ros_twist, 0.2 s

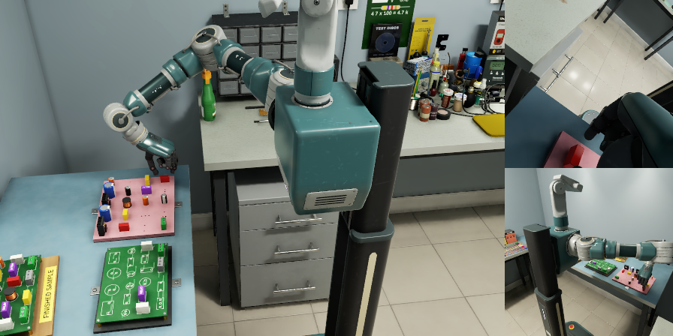R 380 -393 40, 0 0 -100, -100 0 0, 20, tips 15 22 124, 15 71 126, 6 43 74, -10 41 66, -21 39 59. Base. Camera 295 856 885, -12 -82 -56, -99 14 0

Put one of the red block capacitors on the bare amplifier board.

twist: {linear: {x: 0.005, y: 0.004, z: -0.040}, angular: {x: 0.01, y: 0.01, z: -0.04}}
gripper: {position: 0.020}
thumb: {thumb_x: 0.000, thumb_y: 0.000, thumb_z: 0.000}
index: {index_x: 0.000, index_y: 0.000, index_z: 0.000}
middle: {middle_x: 0.000, middle_y: 0.000, middle_z: 0.000}
ring: {ring_x: 0.000, ring_y: 0.000, ring_z: 0.000}
little: {little_x: 0.000, little_y: 0.000, little_z: 0.000}
cmd_vel: {linear: {x: 0.000, y: 0.000}, angular: {z: 0.00}}
